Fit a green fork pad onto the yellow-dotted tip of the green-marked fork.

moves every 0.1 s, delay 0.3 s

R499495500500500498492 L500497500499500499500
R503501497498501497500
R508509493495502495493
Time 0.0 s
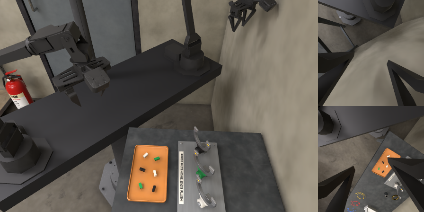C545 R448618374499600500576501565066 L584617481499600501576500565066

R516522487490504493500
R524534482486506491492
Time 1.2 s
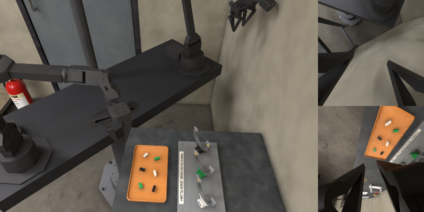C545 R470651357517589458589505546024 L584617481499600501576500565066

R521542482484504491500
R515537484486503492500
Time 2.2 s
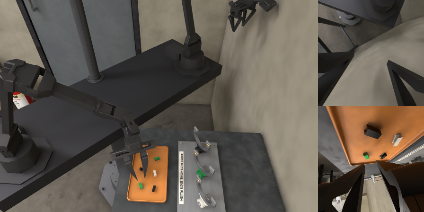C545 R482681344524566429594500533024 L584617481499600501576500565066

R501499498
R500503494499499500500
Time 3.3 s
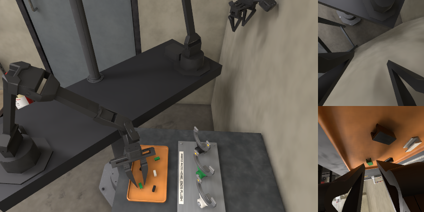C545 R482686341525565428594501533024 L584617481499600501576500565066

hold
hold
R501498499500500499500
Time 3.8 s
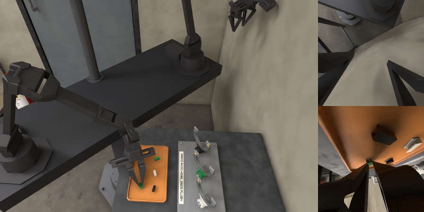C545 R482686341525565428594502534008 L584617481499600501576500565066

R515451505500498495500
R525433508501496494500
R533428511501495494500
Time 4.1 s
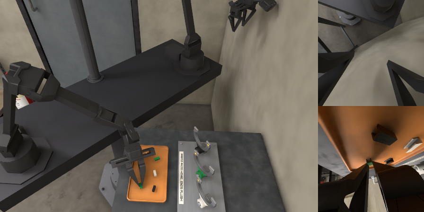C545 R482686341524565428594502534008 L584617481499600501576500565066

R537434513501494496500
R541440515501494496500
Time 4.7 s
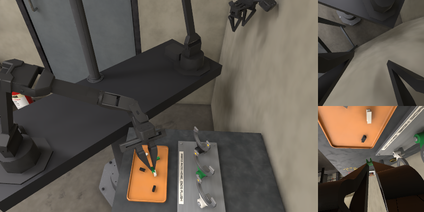C545 R495664344531566431591502542008 L584617481499600501576500565066

R553478522500495497500
R548484520500496497500
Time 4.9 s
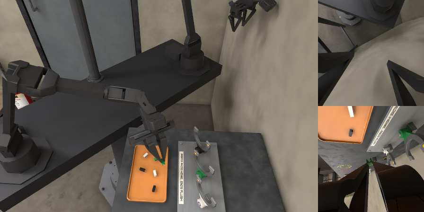C545 R503657347533566433589501546008 L584617481499600501576500565066

R542487517501496497500
R533490514501497497500
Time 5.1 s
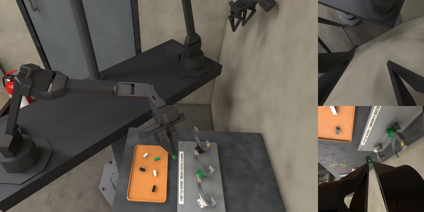C545 R512654350536566434587501548008 L584617481499600501576500565066

R525493509501497496500
R517494506
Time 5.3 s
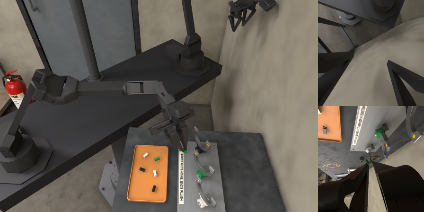C545 R518653352537566434586501550008 L584617481499600501576500565066

R512494504
hold
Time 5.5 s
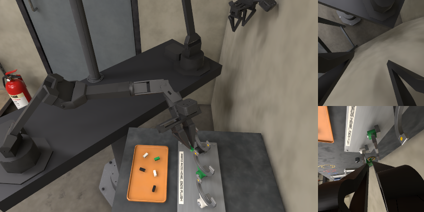C545 R525653355539566436585501552008 L584617481499600501576500565066

R505490502
hold
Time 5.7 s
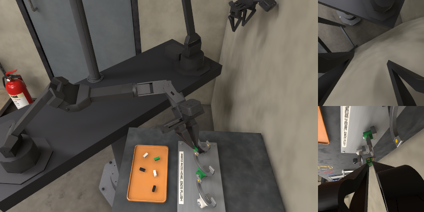C545 R527654356540566436585500553008 L584617481499600501576500565066

hold
hold
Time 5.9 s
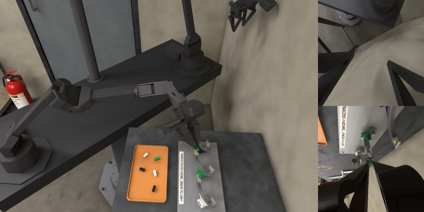C545 R528655356540566436585500553008 L584617481499600501576500565066

R503493500499499499500
R503496498499499500500
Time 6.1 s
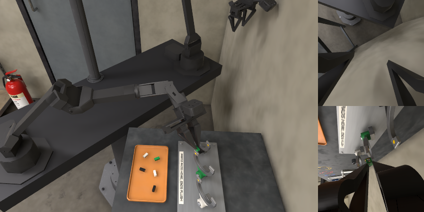C545 R528655356540566436585500553008 L584617481499600501576500565066

R503497497499499500500
R503495497499499499500
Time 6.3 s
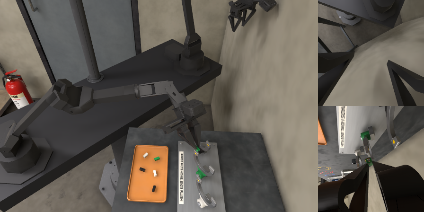C545 R528655356540566436585500553008 L584617481499600501576500565066

R502492497
hold
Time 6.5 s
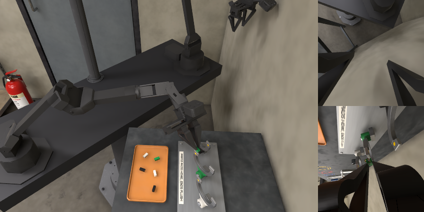C545 R529656356540566436584501554008 L584617481499600501576500565066

hold
hold
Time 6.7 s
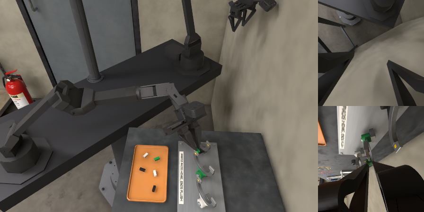C545 R529657356540566436584502555008 L584617481499600501576500565066

R501491496
R500493495499501499500
R500494495
R499496496
R500502498500501501500
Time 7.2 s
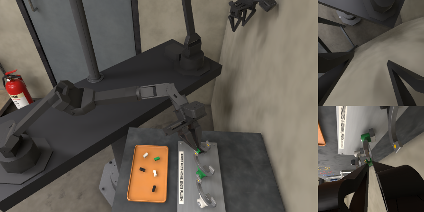C545 R529657356540566437584502555008 L584617481499600501576500565066

R499510499501501502500
R498514500501501503500
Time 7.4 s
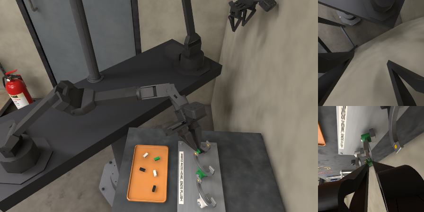C545 R529658355539566436584503554008 L584617481499600501576500565066

R498515501501500503500
R498514501
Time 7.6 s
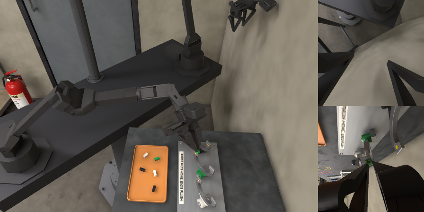C545 R529658355539566436584503554008 L584617481499600501576500565066

R498514502
hold
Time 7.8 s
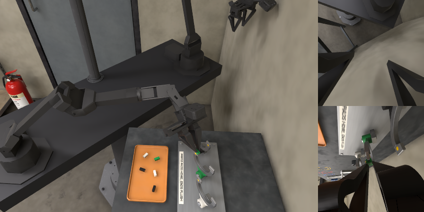C545 R529659355539566436584503554008 L584617481499600501576500565066

hold
hold
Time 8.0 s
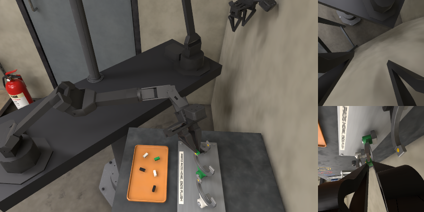C545 R529660355538567436584504554009 L584617481499600501576500565066

R499496500501500499500
R500483499500500497518
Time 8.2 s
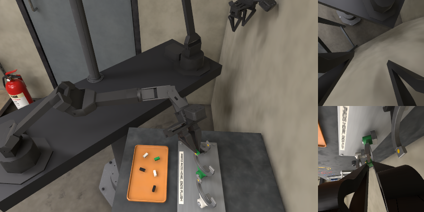C545 R529660355538566436584504554008 L584617481499600501576500565066

R500480499500500496500
R500479498
hold
R500477499
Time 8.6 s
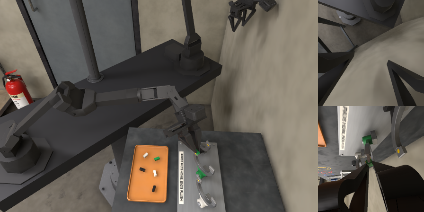C545 R529660356538566436584504555020 L584617481499600501576500565066

R496467503
R491455509
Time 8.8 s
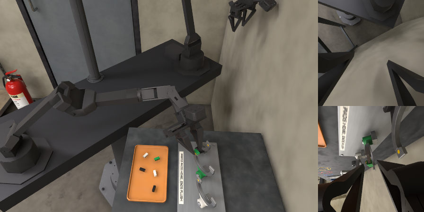C545 R529660356538566436584504555026 L584617481499600501576500565066

R480440515
R473429519
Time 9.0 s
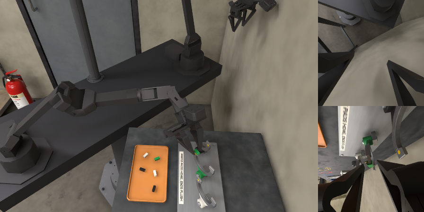C545 R529660356538566436584504555026 L584617481499600501576500565066

R472433518
R477444513
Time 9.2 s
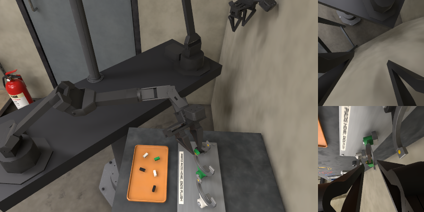C545 R528659356538567436584505554026 L584617481499600501576500565066

R484460506
hold
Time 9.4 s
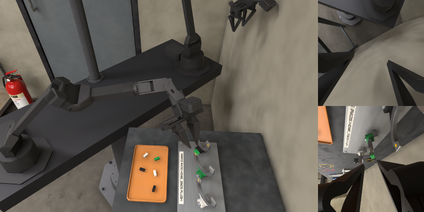C545 R525652359538567436584505554026 L584617481499600501576500565066

R494475499
hold
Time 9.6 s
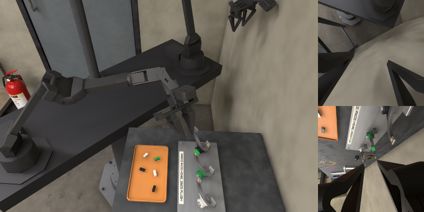C545 R521645362539566436583504555026 L584617481499600501576500565066

hold
hold
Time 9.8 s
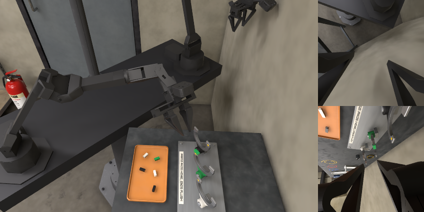C545 R520644363539566436584504555026 L584617481499600501576500565066

hold
hold
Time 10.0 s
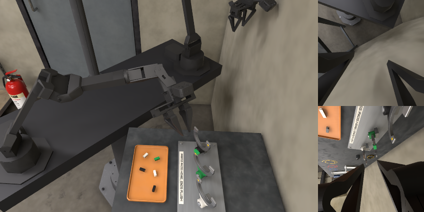C545 R519644363538566436584505555026 L584617481499600501576500565066

hold
hold
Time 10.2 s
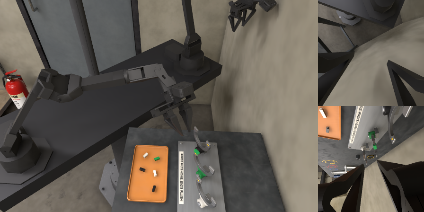C545 R519644363538566436584505555026 L584617481499600501576500565066

hold
hold
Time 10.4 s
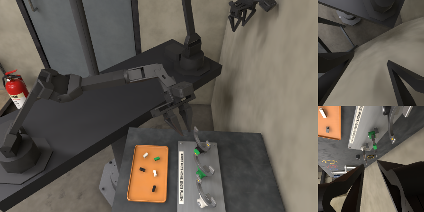C545 R519644363538566436584505555026 L584617481499600501576500565066

hold
hold
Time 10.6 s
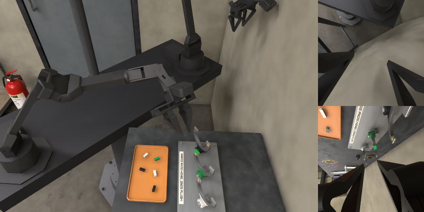C545 R519644363538566436584505555026 L584617481499600501576500565066

done
